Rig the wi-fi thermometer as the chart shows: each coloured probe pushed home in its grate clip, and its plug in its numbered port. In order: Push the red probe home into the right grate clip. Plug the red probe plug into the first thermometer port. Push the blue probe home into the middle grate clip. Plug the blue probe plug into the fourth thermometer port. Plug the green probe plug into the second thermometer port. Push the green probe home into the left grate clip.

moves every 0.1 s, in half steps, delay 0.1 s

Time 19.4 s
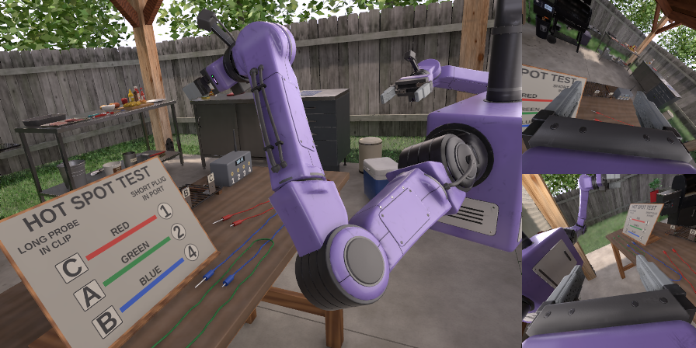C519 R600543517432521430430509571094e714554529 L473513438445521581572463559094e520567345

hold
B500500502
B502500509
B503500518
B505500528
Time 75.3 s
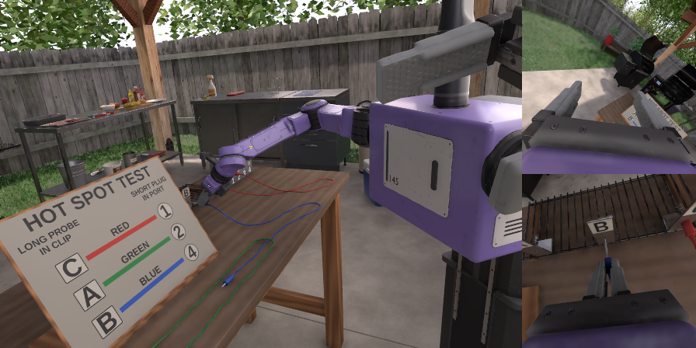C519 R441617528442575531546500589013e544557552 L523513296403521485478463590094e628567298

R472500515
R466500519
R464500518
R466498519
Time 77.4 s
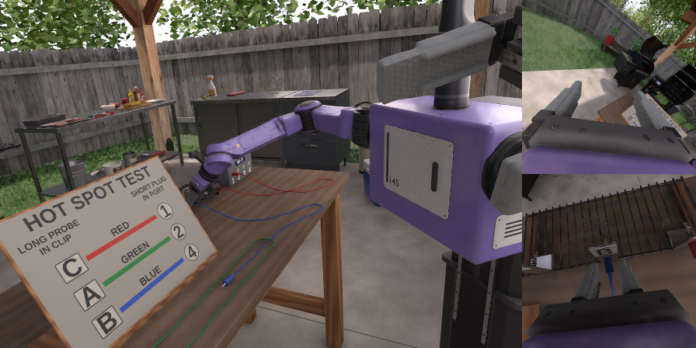C519 R432617533443577530547500588035e538557550 L523513296403521485478463590094e627567298

R544442444499476502522
R550454422499464502500
R552472410499458502500
R548490403500452500500
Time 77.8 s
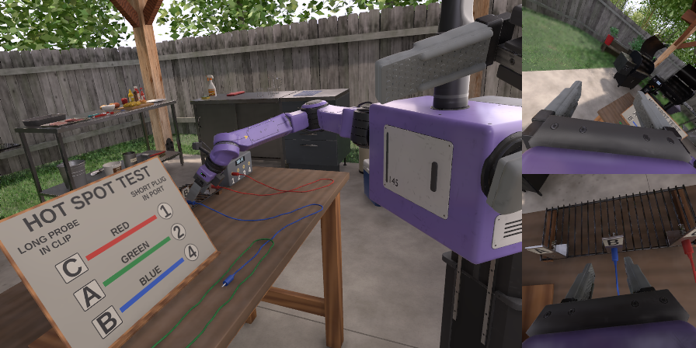C519 R437609527441576525539500592054e545557552 L523513296403521485478463590094e627567298

R546498402499450502500
R546502402499450502500
R549504402499450502500
R550502400499450502500
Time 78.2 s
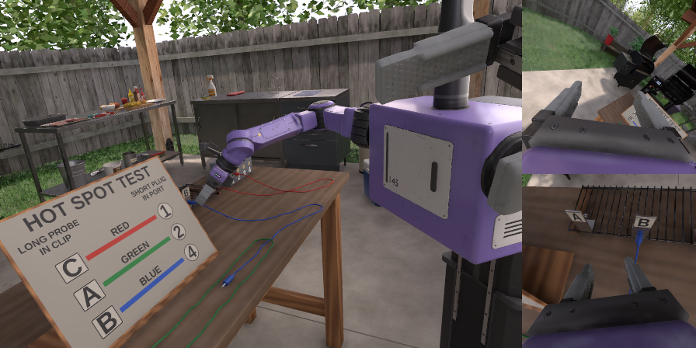C519 R445606511435576509514500599057e550558554 L523513296403521485478463590094e627567298

R550502400499450502500
R548502399499450502500
R548502399499450502500
R546502393498450499500
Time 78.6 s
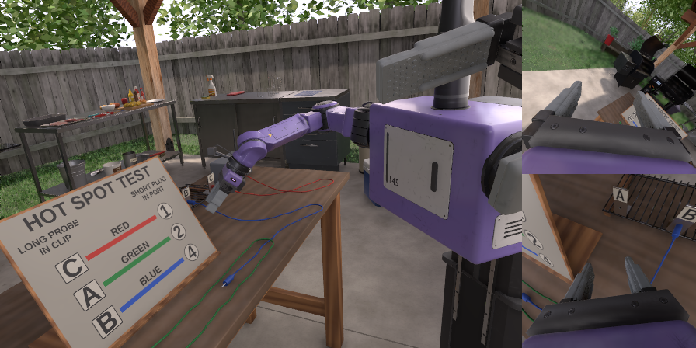C519 R455607493435575488482500598057e553559555 L523513296403521485478463590094e627567298

R544500388498450499500
R540500379497450501500
R535500372499450502500
R531500366499450502500
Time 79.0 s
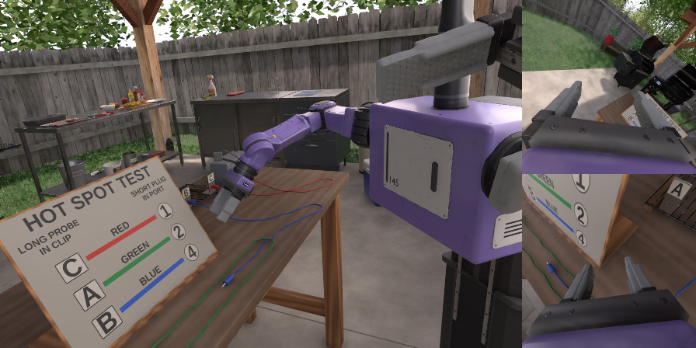C519 R462607475441575470455500590057e550558554 L523513296403521485478463590094e627567298

R527500360499450502500
R526502359499452502500e407486458
R523504360497452501500e405490448
R522510370497454501500e412496447
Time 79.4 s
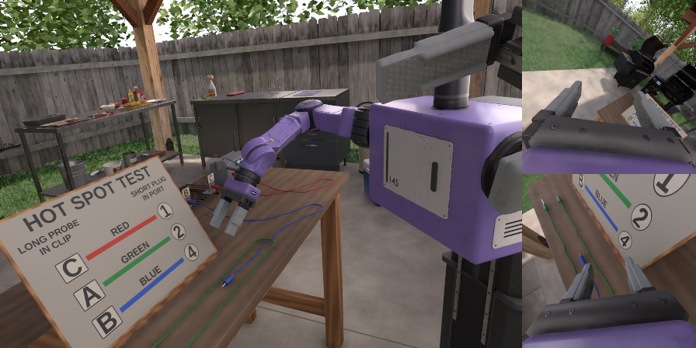C519 R466607455449574456435500576057e537555549 L523513296403521485478463590094e627567298

R519518386497458501500e424500446
R513528424499468502500
R507534459499478502500
R503526486500486500500
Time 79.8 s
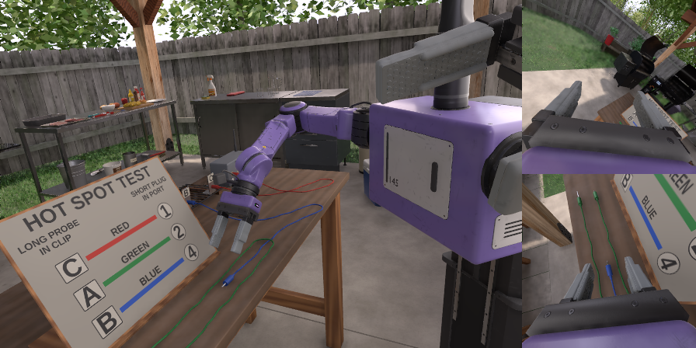C519 R470610433462574444417500555057e524555540 L523513296403521485478463590094e627567298

R501516498
hold
hold
hold
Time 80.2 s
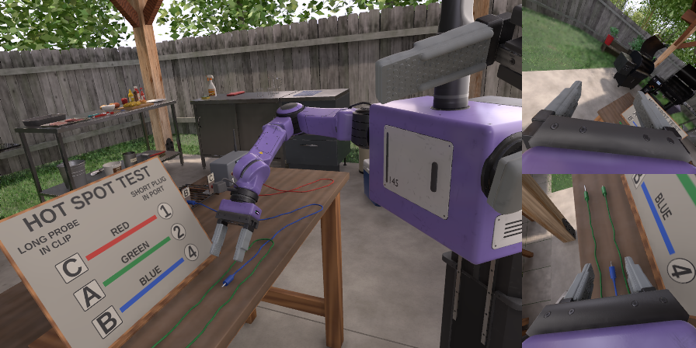C519 R471613431466574442414500550057e522556539 L523513296403521485478463590094e627567298

R499518502498500499470
R501536503497498501500
R500552504
R500554504499496502500
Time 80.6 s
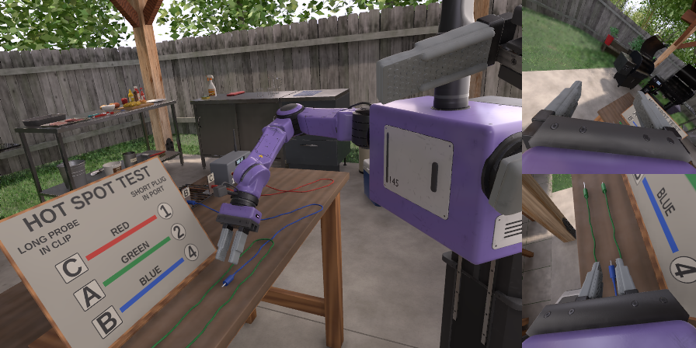C519 R471616432466573441413500550027e522556539 L523513296403521485478463590094e627567298

R501550503
R502544501
R502538501
R502532501
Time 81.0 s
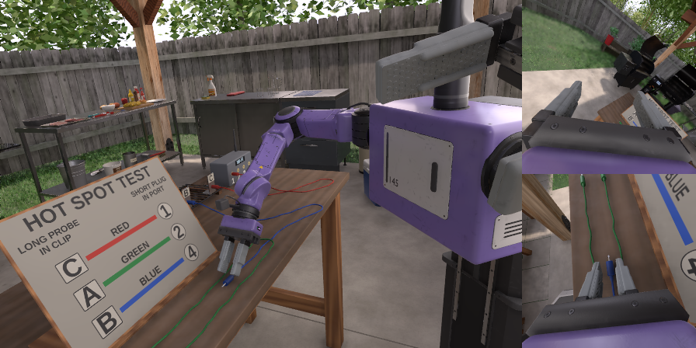C519 R471625432467573440412500548027e521558538 L523513296403521485478463590094e627567298

R501522503
R500512500
hold
hold
